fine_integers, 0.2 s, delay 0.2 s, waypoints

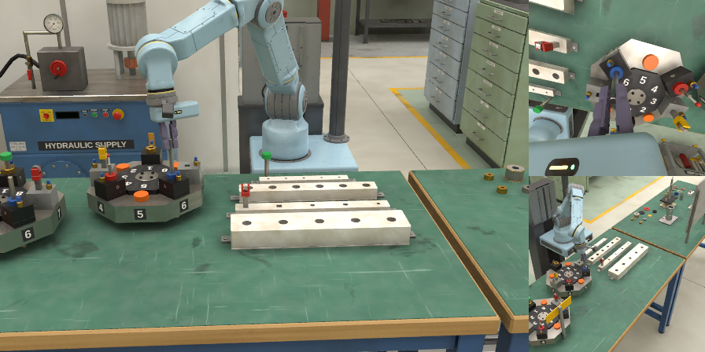R 544 -307 190, 17 9 -98, 44 -90 -1, 9. Base. Camera 1800 -152 655, -91 5 -40, 5 100 0
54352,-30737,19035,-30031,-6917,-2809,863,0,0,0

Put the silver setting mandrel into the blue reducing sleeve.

54375,-30737,17980,-30183,-6968,-2764,0,-2,-40,-2
